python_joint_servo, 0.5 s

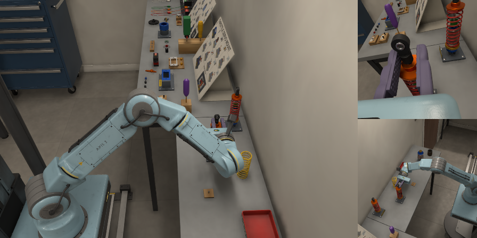R joints -27 50 -31 90 65 128 2, 626 270 195, 1 100 0, 100 -1 1, 22. Torso joints 488. Camera 461 -516 918, 1 74 -67, 100 -2 -1
arm.servo_j([-0.475, 0.876, -0.549, 1.576, 1.142, 2.232, 0.027])
arm.gripper.move(0.022)
torso.move(0.488)

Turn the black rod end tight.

arm.servo_j([-0.543, 0.867, -0.571, 1.605, 1.204, 2.196, 0.047])
torso.move(0.487)
